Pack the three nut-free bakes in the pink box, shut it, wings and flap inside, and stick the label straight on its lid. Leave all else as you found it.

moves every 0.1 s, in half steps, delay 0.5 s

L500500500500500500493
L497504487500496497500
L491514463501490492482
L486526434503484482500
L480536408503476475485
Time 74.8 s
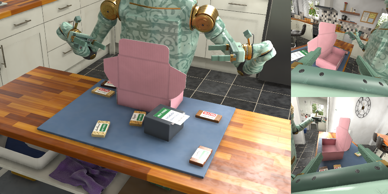C528 R445639634572509431439462430110e424679725 L568630596401508507507501600110e626669652

L476542391503472472500
L476544384505468471490
L476546381505466471500e501474440
L479546381504462473500
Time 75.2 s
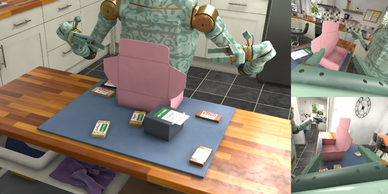C528 R445639634572509431439462430110e424679725 L567633591401512502502500600088e626669650

L479548381506460479500
L481548381507458484500
L481550381506456488500e466504448
L481552384507454489500e454514450
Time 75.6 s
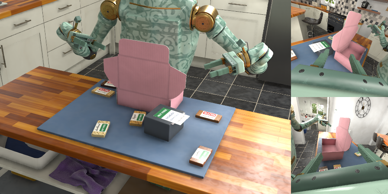C528 R445639634572509431439462430110e424679725 L562641568407532484483498598063e630662640

L479558388507454489500e446518449
L479560391507454489500e437518451
L480562398505454491500
L479560407505458491500
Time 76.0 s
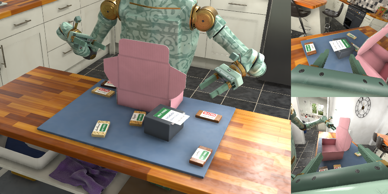C528 R445639634572509431439462430110e424679725 L558651544420545462456498590063e627658627

L481552425504466492500
L487538446503474495500
L493520469502484496500
hold
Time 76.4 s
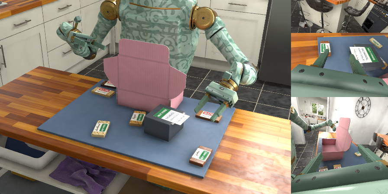C528 R445639634572510431439462430110e424679724 L554664520439553441430498571063e616661616

L499502498
hold
hold
L499508493498498501500
